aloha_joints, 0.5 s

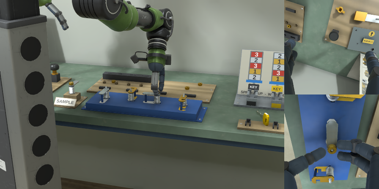R joints -10 -15 92 -13 -111 -23, 293 -202 56, 5 4 -100, 85 53 7, 18, tips 0 -18 130, 12 17 131, -12 17 131. L joints 14 -30 130 -31 -110 -77, 243 297 216, 8 -12 -99, -57 81 -15, 126, tips 0 75 145, 12 -74 147, -12 -74 147. Torso joints 833. Base. Camera -737 -1037 552, 70 62 -35, 65 -76 -1
[0.240, -0.521, 2.270, -0.546, -1.915, -1.347, 1.00, 0.000, 0.075, 0.145, 0.012, -0.074, 0.147, -0.012, -0.074, 0.147, -0.179, -0.263, 1.612, -0.230, -1.938, -0.398, 0.14, 0.000, -0.018, 0.130, 0.012, 0.017, 0.131, -0.012, 0.017, 0.131, 0.833, 0.000, 0.000, 0.000]

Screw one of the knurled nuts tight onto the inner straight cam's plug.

[0.240, -0.521, 2.270, -0.546, -1.915, -1.347, 1.00, 0.000, 0.075, 0.145, 0.012, -0.074, 0.147, -0.012, -0.074, 0.147, -0.182, -0.262, 1.608, -0.229, -1.934, -0.396, 0.07, 0.000, -0.013, 0.129, 0.012, 0.011, 0.130, -0.012, 0.011, 0.131, 0.833, 0.000, 0.000, 0.000]
